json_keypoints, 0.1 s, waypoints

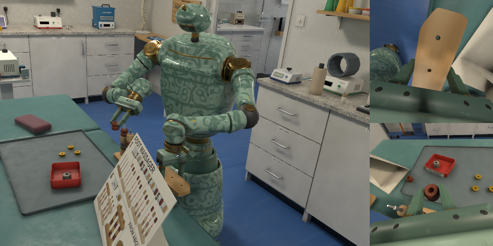R 522 -90 889, 82 4 -57, 6 -100 2, 32. L 590 261 790, 0 0 -100, 93 -36 0, 68. Base. Camera 1511 901 1463, -78 -51 -37, -57 82 8
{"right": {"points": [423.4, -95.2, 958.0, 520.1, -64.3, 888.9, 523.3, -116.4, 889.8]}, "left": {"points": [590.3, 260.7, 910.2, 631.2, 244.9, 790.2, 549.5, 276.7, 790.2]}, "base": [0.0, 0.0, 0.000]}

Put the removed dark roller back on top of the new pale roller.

{"right": {"points": [408.1, 27.2, 977.8, 507.9, 43.0, 908.9, 504.8, -4.1, 909.8]}, "left": {"points": [590.2, 260.6, 911.3, 628.9, 245.6, 791.3, 551.6, 275.6, 791.3]}}
